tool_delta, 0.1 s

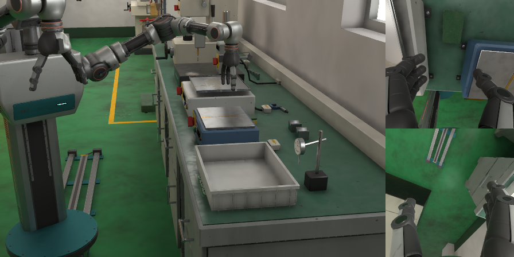R -399 333 1295, 0 100 0, 80 0 60, 126, tips 0 -75 145, 23 74 147, 0 74 147, -23 74 147. L 166 510 1931, 1 100 0, 13 0 -99, 87, tips 0 53 145, 23 -52 147, 0 -52 147, -23 -52 146. Base. Camera 696, 0 35 94, 100 0 0

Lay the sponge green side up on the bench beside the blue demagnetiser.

R500500500500500500500 L466500491500499500501t500500500i500500500m500500500r500500500
